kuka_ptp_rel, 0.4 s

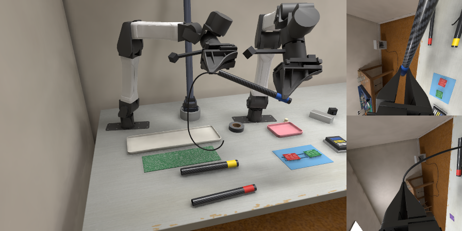R joints 63 9 82 27 146 -69, 396 0 1147, 96 7 -26, -25 -5 -97, 2. L joints 12 1 77 62 94 98, 459 180 1091, 64 -7 -77, -77 3 -64, 15. Camera 989 -134 1325, -89 4 -46, 6 100 -3

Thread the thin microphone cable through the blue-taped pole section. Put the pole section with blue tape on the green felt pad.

R: PTP_REL {A1 0.44, A2 2.40, A3 -5.57, A4 4.22, A5 1.01, A6 -2.23}
R: GRIP(0.0)
L: PTP_REL {A1 0.00, A2 1.33, A3 -4.36, A4 3.15, A5 0.00, A6 0.00}
L: GRIP(5.0)
